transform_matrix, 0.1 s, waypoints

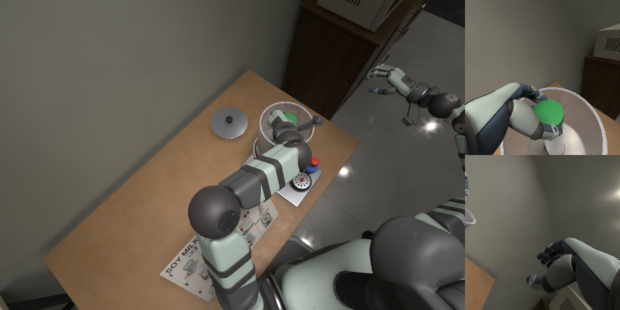R 519 -396 408, 64 33 -70, 66 23 71, 32, tips 12 16 104, 18 62 105, 4 61 105, -10 62 102. L 513 -107 365, 19 -59 -79, -95 -30 -1, 50, tips 13 -7 105, 20 -69 105, 5 -70 105, -8 -36 46. Base. Camera 183 192 1030, 39 -12 -91, -36 -93 -3
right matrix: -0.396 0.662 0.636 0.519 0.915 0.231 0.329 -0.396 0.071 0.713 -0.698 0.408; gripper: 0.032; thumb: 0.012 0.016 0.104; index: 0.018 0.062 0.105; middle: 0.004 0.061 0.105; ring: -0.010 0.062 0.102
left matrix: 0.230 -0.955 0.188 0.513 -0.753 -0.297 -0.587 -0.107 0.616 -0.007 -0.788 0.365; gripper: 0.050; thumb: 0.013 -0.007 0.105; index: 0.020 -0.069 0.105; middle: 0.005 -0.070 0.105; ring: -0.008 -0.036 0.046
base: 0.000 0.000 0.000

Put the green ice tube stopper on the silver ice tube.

right matrix: -0.396 0.662 0.636 0.519 0.916 0.238 0.322 -0.396 0.062 0.711 -0.701 0.408; gripper: 0.033
left matrix: 0.231 -0.955 0.188 0.513 -0.752 -0.297 -0.588 -0.107 0.617 -0.006 -0.787 0.361; gripper: 0.035; thumb: 0.014 -0.025 0.103; index: 0.019 -0.060 0.105; middle: 0.005 -0.060 0.103; ring: -0.008 -0.035 0.047
